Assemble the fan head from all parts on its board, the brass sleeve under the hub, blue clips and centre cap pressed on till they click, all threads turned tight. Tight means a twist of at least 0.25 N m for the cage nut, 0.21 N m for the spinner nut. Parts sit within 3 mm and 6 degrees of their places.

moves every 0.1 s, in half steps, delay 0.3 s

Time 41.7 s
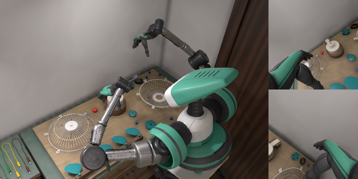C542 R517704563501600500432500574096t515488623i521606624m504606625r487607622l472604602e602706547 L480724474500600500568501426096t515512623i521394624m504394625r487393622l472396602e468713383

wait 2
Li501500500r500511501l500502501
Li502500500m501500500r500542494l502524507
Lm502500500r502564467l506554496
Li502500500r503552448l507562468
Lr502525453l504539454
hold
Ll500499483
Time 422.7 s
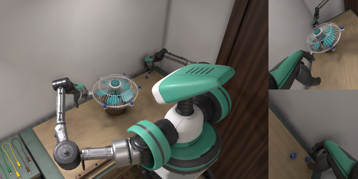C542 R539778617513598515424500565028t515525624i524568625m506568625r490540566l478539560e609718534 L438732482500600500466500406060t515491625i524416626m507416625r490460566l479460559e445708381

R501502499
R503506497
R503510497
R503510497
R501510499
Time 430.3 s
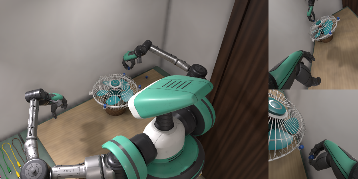C542 R499739568504598521402500520006t516536624i524559625m506556625r489543556l478542551e592708514 L415731462500600500466500406060t515491625i524416626m507416625r490460566l479460559e422708362

R424478460500464500500t501512496i498493497
R424500460500464500500t501513496i498492498m500495498
R421516463501464501500t501514496
R422532470501466501500
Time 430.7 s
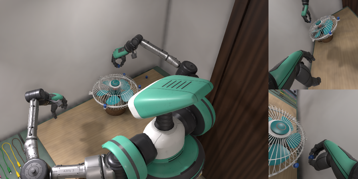C542 R483730561499598521400500494007t516536624i524559625m506556625r489543556l478542551e577705515 L415732462500600500466500406060t515491625i524416626m507416625r490460566l479460559e422708362

R425538479500468500500i498491497
R443536486500476500500
R466530492501486501500
R489518497501494501500
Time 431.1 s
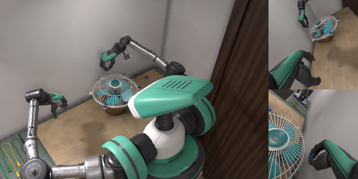C542 R466733553493598520405500468006t516536624i523559626m506556625r489543556l478542551e560705513 L415731462500600500466500406060t515491625i524416626m507416625r490460566l479460559e422708362

R499506499t500509497i499493498m500497499
hold
hold
Rm500496498
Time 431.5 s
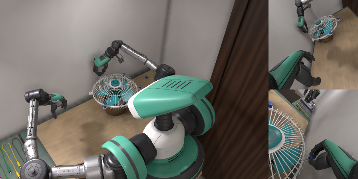C542 R457740551491598519410500456006t516536624i523559626m506556625r489543556l478542551e549706509 L415732462500600500466500406060t515491625i524416626m507416625r490460566l479460559e422708362

R500502500
R503506500
R503510500
R503510500
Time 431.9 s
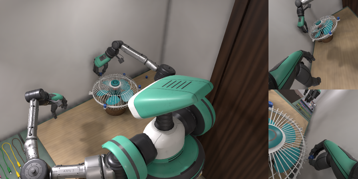C542 R457740551491598519410500456007t515536624i523559626m506557626r489543556l478542551e549706509 L415732462500600500466500406060t515491625i524416626m507416625r490460566l479460559e422708362

R501510499
R501510499
R500508500
R500508500
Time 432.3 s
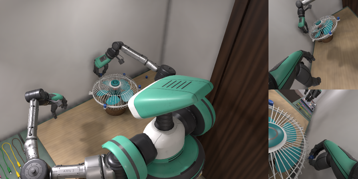C542 R457742551491598519410500456007t515535624i523558626m506556625r489543556l478542551e549707509 L415732462500600500466500406060t515491625i524416626m507416625r490460566l479460559e422708362

R500510500
R500512500e501498501
R500512500
R503510500
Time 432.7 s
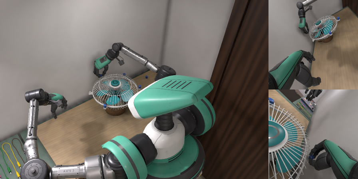C542 R457744551491598519410500456007t515535624i523558626m506557625r489543556l478542551e550709509 L415731462500600500466500406060t515491625i524416626m507416625r490460566l479460559e422708362

R501498499t502512496i499493497m500495498
Rt503512496
R500498500
hold
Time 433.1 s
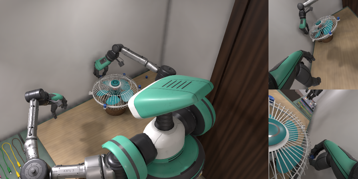C542 R457746551491598519410500456007t514536624i523558626m506557625r489543556l478542551e550709509 L415731462500600500466500406060t515491625i524416626m507416625r490460566l479460559e422708362

hold
hold
Rt502509497i498494498m499495498
Rt501504499i499498499m500498499
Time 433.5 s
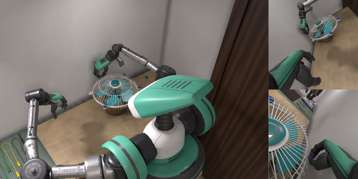C542 R457745551491598519410500456006t515536624i524558625m507557626r489543556l478542551e550708509 L415732462500600500466500406060t515491625i524416626m507416625r490460566l479460559e422708362

Rt500499500i500501500m500501500
Rm501502500
Rt500498500i500502500m500502500
Rt500498500i500502500m500503500
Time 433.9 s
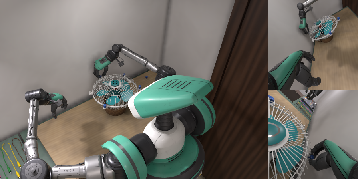C542 R457745551491598519410500456008t515535624i524559625m506557626r489543556l478542551e550708509 L415732462500600500466500406060t515491625i524416626m507416625r490460566l479460559e422708362

Rt500495500i500505500m500506500r500500501l500500501
Rt500492500i500509500m500511499r500498503l501498503
Ri500506500m500508500r500499503l501497504
Rr500498506l501498505
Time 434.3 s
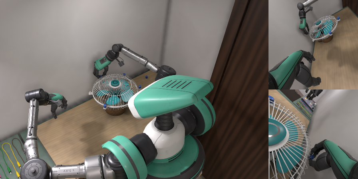C542 R457745551491598519410500456013t515533624i524562625m507560626r489543556l478542551e550708509 L415732462500600500466500406060t515491625i524416626m507416625r490460566l479460559e422708362

Rr500499504l500499504
Rm500499500r500500502l500500503
Rr500500502
Rr500500502l501500502
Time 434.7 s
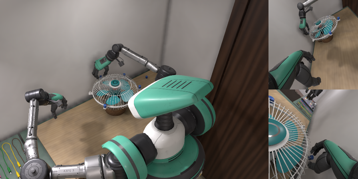C542 R457745551491598519410500456028t515526624i524568625m507569626r490541561l478539556e550708509 L415732462500600500466500406060t515491625i524416626m507416625r490460566l479460559e422708362

R501498499
R501496499r500500502
hold
R504484504500502500500
R513472510499508499500r500499501
R533470521497518500500
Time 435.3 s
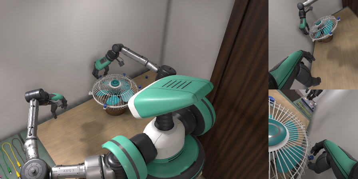C542 R457745551491598519410500456028t515525624i524568625m507568626r490541565l479539559e550708509 L415732462500600500466500406060t515491625i524416626m507416625r490460566l479460559e422708362

R554478534496528499500
R566486544496534499500
R566488547496536499500
R566492547494536500500
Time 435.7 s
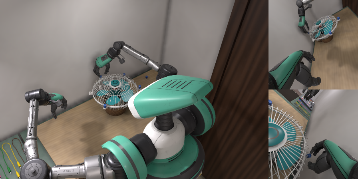C542 R460740553492598519408500462028t515525624i524568625m507568626r490540566l479539559e553707511 L415732462500600500466500406060t515491625i524416626m507416625r490460566l479460559e422708362

R565494545494536500500e558494510
R566496544494536500500
R568496545497536500500
R568502545497536500500
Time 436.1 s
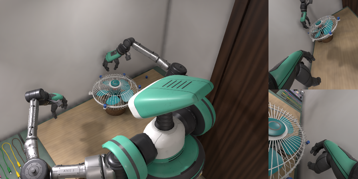C542 R475738563498599516401500487028t515525624i524568625m507568626r490540566l479539559e566707514 L415731462500600500466500406060t515491625i524416626m507416625r490460566l479460559e422708362

R565504545494536500500
R564510544494536500500
R561516544496536501500
R558526541496534501500
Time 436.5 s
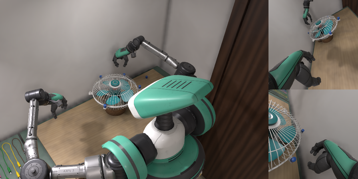C542 R489738572501599514401499514028t515525624i524568625m507568626r490540566l479539559e578707515 L415731462500600500466500406060t515491625i524416626m507416625r490460566l479460559e422708362

R555532538496534501500e537502494
R552542535497536503500
R551546534497536503500
R550554533496536501500
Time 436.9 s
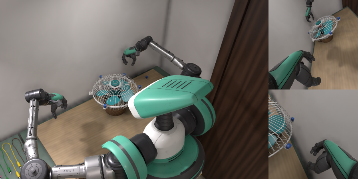C542 R503741581503600509408499540028t515525624i524568625m507568626r490540566l479539559e586708515 L415732462500600500466500406060t515491625i524416626m507416625r490460566l479460559e422708362

R547556533497536503500
R545560531497536503500
R545560531497536503500
R545560531497536503500
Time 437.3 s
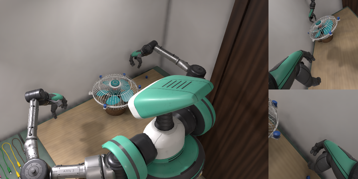C542 R514751589504600505422499562028t515525624i524568625m507568626r490540566l479539559e592710514 L415731462500600500466500406060t515491625i524416626m507416625r490460566l479460559e422708362

R545560531497536503500
R545560531497536503500
R542556528497534503500
R534544523499526501500
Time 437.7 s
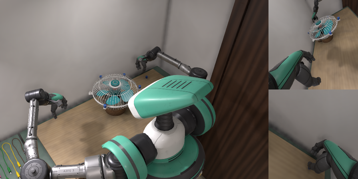C542 R524764595502600502441499581028t515525624i524568625m507568626r490540566l479539559e595714513 L415731462500600500466500406060t515491625i524416626m507416625r490460566l479460559e422708362

R523530517500518503500
R511514508500510500500
R504504501500504500500
hold
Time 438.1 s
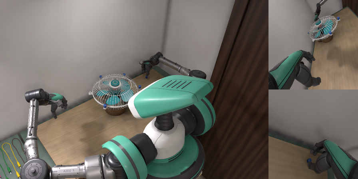C542 R533776601500600500462500593028t515525624i524568625m507568626r490540566l479539559e595717513 L415732462500600500466500406060t515491625i524416626m507416625r490460566l479460559e422708362

hold
hold
R501502499
R503506497
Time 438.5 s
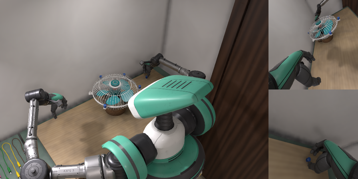C542 R534778602500600500467500594028t515525624i524568625m507568626r490540566l479539559e594718513 L415731462500600500466500406060t515491625i524416626m507416625r490460566l479460559e422708362

R503510497
R501510499
R501510499
R501508499
R500508500
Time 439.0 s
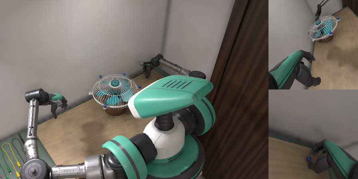C542 R534779602500600500467500594028t515525624i524568625m507568626r490540566l479539559e595718513 L415732462500600500466500406060t515491625i524416626m507416625r490460566l479460559e422708362

R500510500
R499510499
R499510499
R500510500e497496500
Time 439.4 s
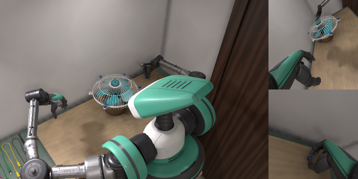C542 R534781602500600500467500594028t515525624i524568625m507568626r490540566l479539559e594719512 L415732462500600500466500406060t515491625i524416626m507416625r490460566l479460559e422708362

R500510500
R500508500
R500508500
R500500500
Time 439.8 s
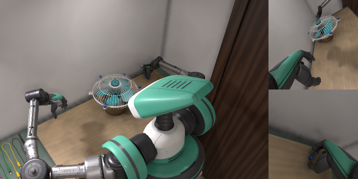C542 R534784602500600500466500594028t515525624i524568625m507568626r490540566l479539559e594719512 L415731462500600500466500406060t515491625i524416626m507416625r490460566l479460559e422708362

Rm499501500
R500500500
hold
hold
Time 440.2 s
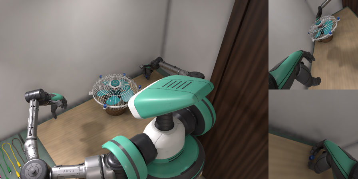C542 R534784601500600500466500594028t515525624i524568625m507568625r490540566l479539559e593719513 L415731462500600500466500406060t515491625i524416626m507416625r490460566l479460559e422707362

hold
R501496499t500503500i500497500m500497500
R500492497t500505500i500495500m500495500
Rt500505500i500495500
Rt500505500i500495500m501495500
Rt500504500i500495500m501495500
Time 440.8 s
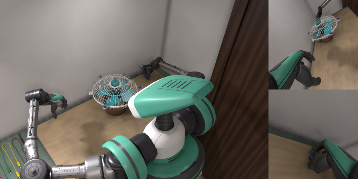C542 R534784601500600500466500594027t515526624i524568625m506568625r490540566l479539559e594719513 L415732462500600500466500406060t515491625i524416626m507416625r490460566l479460559e422707362

Rt500504500i500495500m500495500
Rt500504500i500495500m500495500
Rt500504500i500494500m500495500
Rt500499500i500498500m500497500
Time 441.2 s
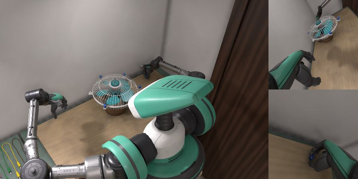C542 R534783601500600500467500594015t515532624i524561626m507562625r490540566l479539559e594719512 L415731462500600500466500406060t515491625i524416626m507416625r490460566l479460559e422707362

Rt500506498i499498499m500498499r500500499
Rt501512496i498496498m499496497r500500497l500501498
Rt502517494i498494497m499495496l501500497
R499496499t502515495r500500497l501500497
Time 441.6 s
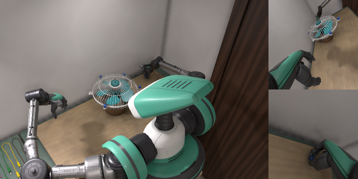C542 R534783601500600500467500594009t515533625i525557626m507558626r490540566l479539559e594719512 L415731462500600500466500406060t515491625i524416626m507416625r490460566l479460559e422707362

R496480493i499492497m500494497r500500497l501501498
R489460486t501513496m500494498r500500497l501500498
R473440473r500500497l500500498
R460428460500498500500
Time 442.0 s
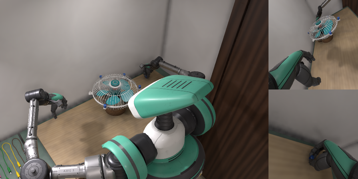C542 R534783601500600500466500594007t515536624i524558625m506557624r490540563l479539557e594719512 L415732462500600500466500406060t515491625i524416626m507416625r490460566l479460559e422707362

R453420453r500501497l500500498
R452418452499498499500
R451418451
R451420451500498500500t502513496r500501498l500501498e493472504
